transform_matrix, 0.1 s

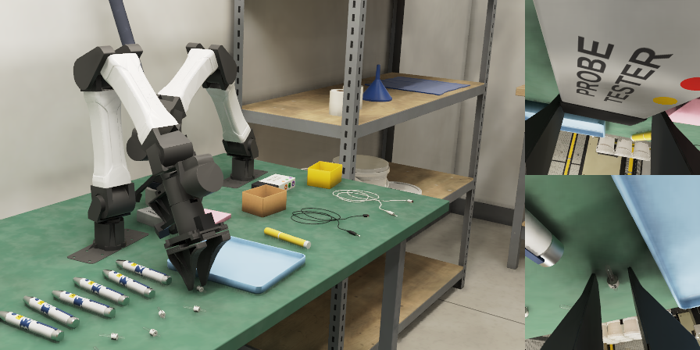R 330 -393 14, 44 -15 -88, 34 94 1, 28. L 142 -142 19, 62 -14 -77, 19 98 -3, 75. Camera 983 -1456 582, -42 86 -28, 89 45 3
right matrix: -0.830 0.341 0.442 0.330 0.307 0.940 -0.148 -0.393 -0.466 0.013 -0.885 0.014; gripper: 0.028
left matrix: -0.763 0.191 0.618 0.142 0.128 0.981 -0.144 -0.142 -0.634 -0.031 -0.773 0.019; gripper: 0.075

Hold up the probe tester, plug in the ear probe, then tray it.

right matrix: -0.832 0.336 0.442 0.330 0.304 0.942 -0.143 -0.393 -0.464 0.016 -0.885 0.014
left matrix: -0.763 0.191 0.618 0.139 0.128 0.981 -0.144 -0.141 -0.634 -0.031 -0.773 0.020
